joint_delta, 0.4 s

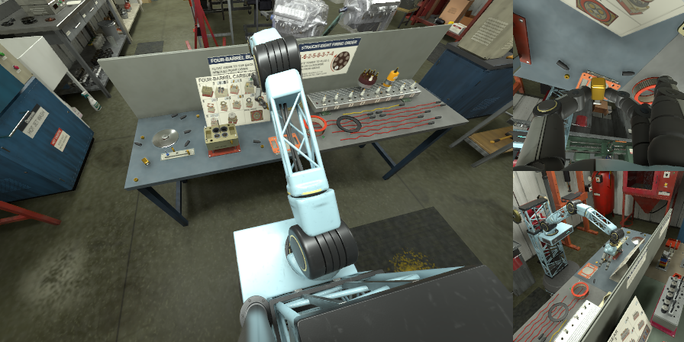R joints -5 53 -14 57 0 89 62, 837 -65 1005, -34 -15 -93, 40 -92 1, 21, tips 0 -24 176, 30 106 172, 0 20 178, -30 95 177. Torso joints 475. Base. Camera 8 188 1614, 54 -12 -83, -22 -98 0

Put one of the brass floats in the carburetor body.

R449449520575438448394486t500510497i500502499m500485495r500500500 B500500500
